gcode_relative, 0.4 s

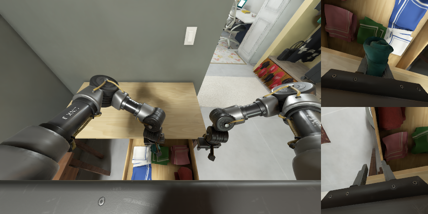R 328 -258 831, 0 0 -100, 0 100 0, 40. L 357 33 832, 9 0 -100, -8 100 -1, 30. Base. Head 0 52. Camera 125 0 1503, 61 0 -79, 0 -100 0

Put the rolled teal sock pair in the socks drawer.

T2 G91 G1 X-47.7 Y-19.0 Z-24.2 A-1.6 B0.2 C-2.2 S29.6
